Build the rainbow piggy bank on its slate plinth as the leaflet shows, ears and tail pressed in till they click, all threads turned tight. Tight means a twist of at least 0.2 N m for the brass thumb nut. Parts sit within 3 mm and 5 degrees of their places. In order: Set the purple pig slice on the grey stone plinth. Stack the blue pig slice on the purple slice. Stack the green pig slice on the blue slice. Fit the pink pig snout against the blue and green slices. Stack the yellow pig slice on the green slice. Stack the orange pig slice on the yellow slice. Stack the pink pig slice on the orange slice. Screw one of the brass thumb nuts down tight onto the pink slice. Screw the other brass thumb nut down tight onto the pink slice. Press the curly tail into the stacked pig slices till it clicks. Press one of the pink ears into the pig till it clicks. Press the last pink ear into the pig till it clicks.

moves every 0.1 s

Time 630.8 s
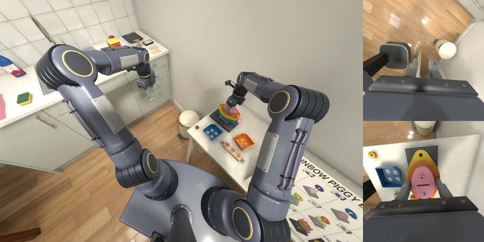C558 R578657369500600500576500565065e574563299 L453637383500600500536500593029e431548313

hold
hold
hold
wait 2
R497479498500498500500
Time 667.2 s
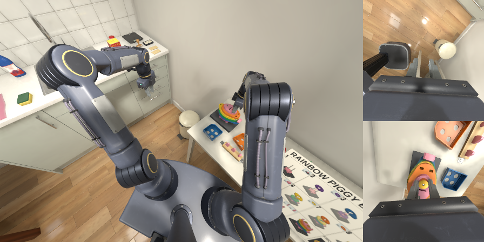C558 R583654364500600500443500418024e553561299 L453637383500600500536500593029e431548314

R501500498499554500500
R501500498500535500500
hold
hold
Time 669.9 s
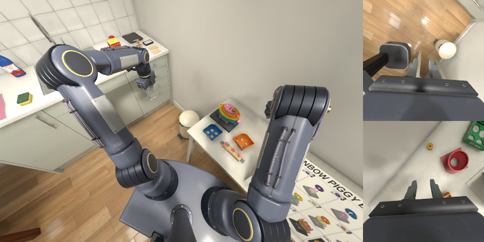C558 R636659346531595502506500400034e574560297 L453637383500600500536500593029e431548313

R551522485502467491500
R550522485503468491500
R549522485504468492500
R542519487505472494500
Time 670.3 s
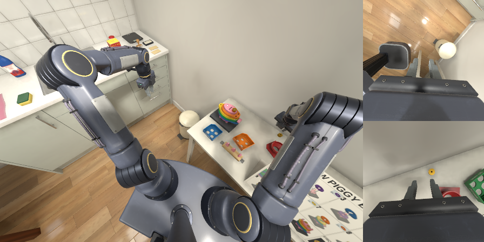C558 R657668341537591521550500414034e593562289 L453637383500600500536500593029e431548314

R535515489504477495500
R521508494503486496500
hold
R499499500501499500500
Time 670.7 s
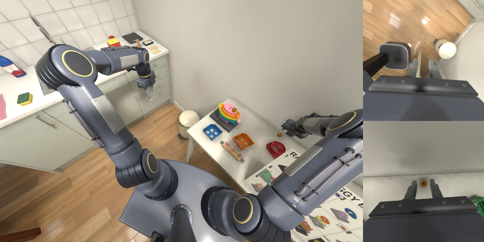C558 R666673338535588532568500427034e606565281 L452637383500600500536500593029e431548314

hold
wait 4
R499499499
hold
hold
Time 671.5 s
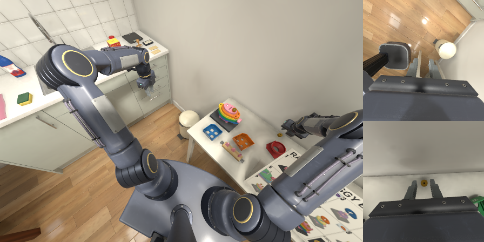C558 R666673338535588533568500427034e607565280 L453637383500600500536500593029e431548314

R499511499
R498522499500501500500
R499526499
R500524499
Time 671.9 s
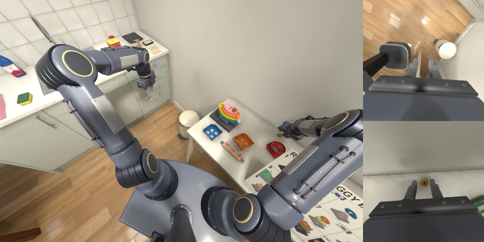C558 R666679338535588532568500426034e608569283 L453637383500600500536500593029e431548314

R500521499
R499517499
R499511499
hold
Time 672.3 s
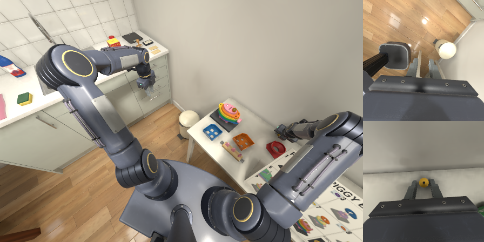C558 R666687338535588532568500426034e610574285 L453637383500600500536500593029e431548314

hold
hold
R500499499500500500466
hold
hold
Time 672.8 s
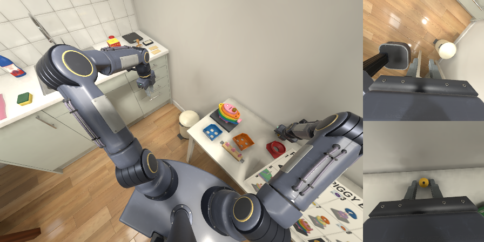C558 R666688338535588532568500426027e610574285 L453637383500600500536500593029e431548314

hold
hold
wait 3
R500481499
R499461499
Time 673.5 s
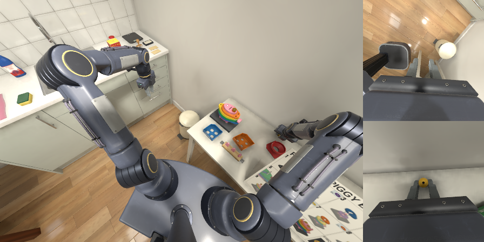C558 R666685338535588532568500426024e609573284 L453637383500600500536500593029e431548313

R497445500500498500500
R493441502500494500500
R484441507500487500500
R474446511500479500500
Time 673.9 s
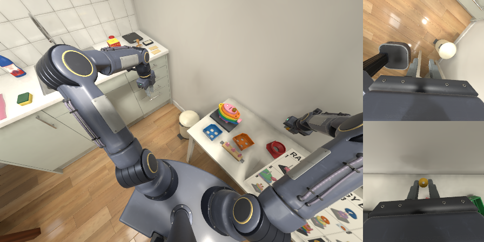C558 R663662340532588535574500433024e605558275 L453637383500600500536500593029e431548314

R466457515500472500500
R461469516500467500500
R458480518500466500500
R458486517500466501500
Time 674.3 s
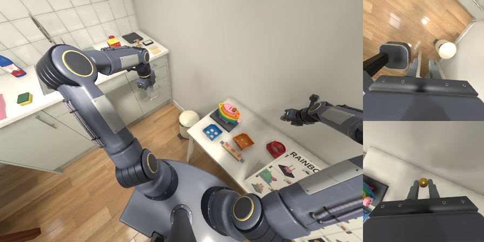C558 R647648347514588546596499471024e607553263 L453637383500600500536500593029e431549314

R459492516500466501500
R458494516501465500500
R458496515501466500500
R458496514500467501500
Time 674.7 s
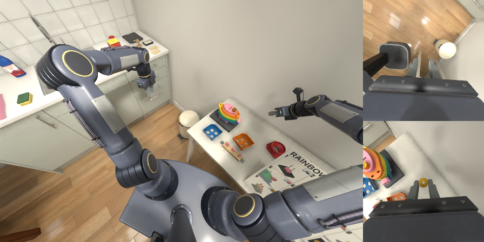C558 R630645353491588547598499520024e611556261 L453637383500600500536500593029e431549314

R458496514500466501500
R458496514500466500500
R459496513500466500500
R460496512500467500500
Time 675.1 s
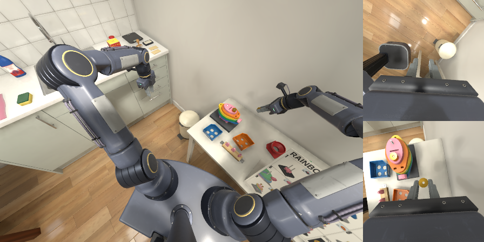C558 R615644358472588539581500559024e614562267 L453637383500600500536500593029e431548314

R459496512500466500500
R460496512500467500500
R460496512500467500500
R460497511500466500500
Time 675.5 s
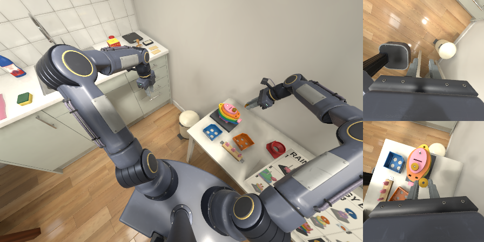C558 R598643364457588520543500590024e612570279 L453637383500600500536500593029e431548314

R462498510500467500500
R463498511500467501500
R463500511500467500500
R464503510501468500500
